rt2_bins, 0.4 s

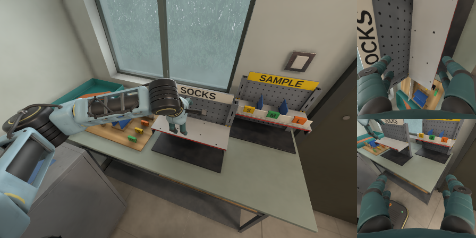R 182 -403 267, 79 40 -47, 43 -90 -5, 112, tips 19 -66 131, 19 66 131, -19 66 131, -19 -66 131. L 524 73 242, 60 -11 -80, -80 3 -60, 100, tips 19 58 131, 19 -58 131, -19 -58 131, -19 58 132. Base. Head 11 44. Camera 132 14 612, 71 14 -69, 19 -98 0

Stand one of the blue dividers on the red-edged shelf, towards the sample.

0 128 128 128 128 128 128 0 128 128 128 128 128 128 128 128 128 128 128 128 142 180 136 89 132 168 112 128 118 128 128 137 128 128 137 128 128 119 128 128 128 128 128 128
